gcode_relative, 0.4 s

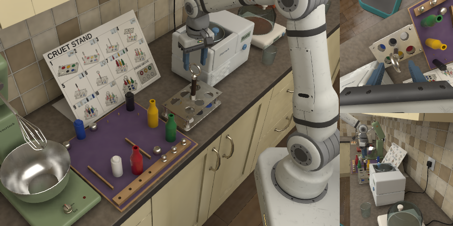R 366 -383 229, -1 0 -100, 89 46 -1, 56. Base. Camera 449 650 1011, 0 -71 -70, -100 -1 1

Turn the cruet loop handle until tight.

G91 G1 X0.2 Y-0.1 Z0.5 A0.0 B0.0 C-3.0 S7.8
